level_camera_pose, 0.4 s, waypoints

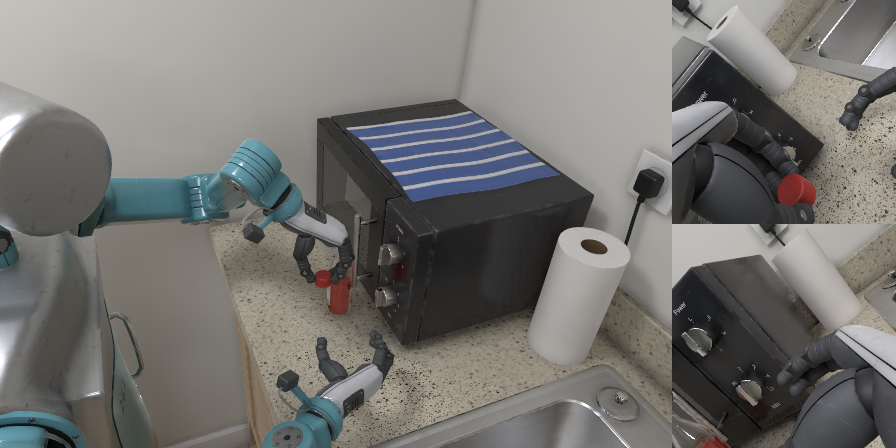R 39 655 593, -13 13 98, 99 1 13, 69, tips 15 5 125, 21 89 126, 4 89 126. L -6 580 670, 0 100 0, -99 0 -14, 22, tips 16 -28 124, 21 -66 125, 4 -64 125. Camera 1672, 2 58 81, 100 -3 0
R510664398487513598599501513069t500500500i500500500m500500500 L499645417500600500401500486022t500500500i500500500m500500500

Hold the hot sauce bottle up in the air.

R500667418527514595596501473069 L499631417499600500420499440007t501491498i500507498m500503499
